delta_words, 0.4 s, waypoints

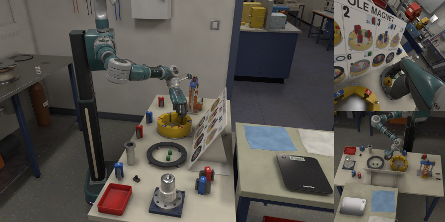R 74 633 1194, -1 100 -2, 39 -1 -92, 21, tips 15 26 124, 24 60 126, 7 63 126, -10 42 56, -22 41 51. Base. Camera 1601, 0 46 89, 100 0 0

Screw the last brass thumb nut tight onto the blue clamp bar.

R right 40 up 32 away 136 ccw 17 close 14t501514497i499493498m500493497r500500500l500500500 B500500500
